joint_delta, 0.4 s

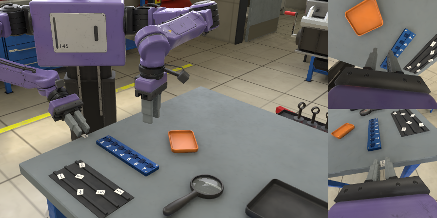R joints 87 37 65 126 -11 56 77, 469 31 18, 67 56 -49, 64 -77 0, 19. L joints 109 45 72 87 -43 -105 -51, 560 240 110, 0 0 -100, 84 -55 0, 30. Torso joints 712. Camera 1406 180 564, -89 10 -45, 10 99 3

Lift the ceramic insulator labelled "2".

R497498500497497499501500
